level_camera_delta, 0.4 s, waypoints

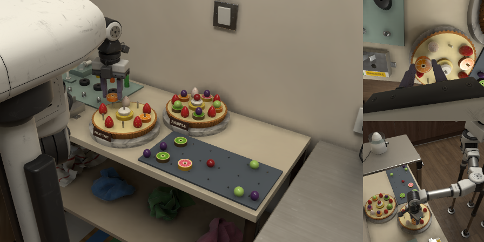R -213 630 1220, 0 100 0, 97 0 -22, 41. Base. Camera 729, 1 51 86, 100 -3 0

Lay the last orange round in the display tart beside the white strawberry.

R500531500500500500487 B500500500
